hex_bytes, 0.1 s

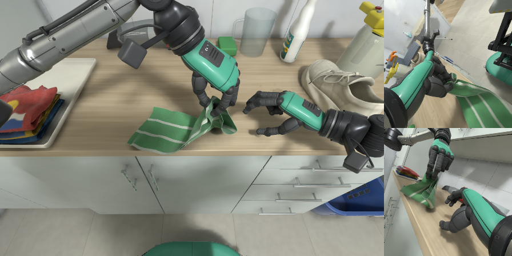R 157 352 291, -63 73 26, -52 -65 56, 49, tips 15 15 124, 23 79 125, 6 79 125, -10 40 66, -21 39 59. L 41 282 266, 1 99 11, -93 -3 37, 0, tips 15 -40 123, 23 -54 125, 5 -52 124, -10 -43 56, -22 -41 51. Base. Head 0 46. Camera 1292, 0 80 60, 100 0 0

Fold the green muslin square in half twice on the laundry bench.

8007FA7F37CC7FA8577CD8008008008008008008008008008008008008008008007C981C7FD8067FC7F8FFF800800800800800800800800800800800800800800800800800800800800
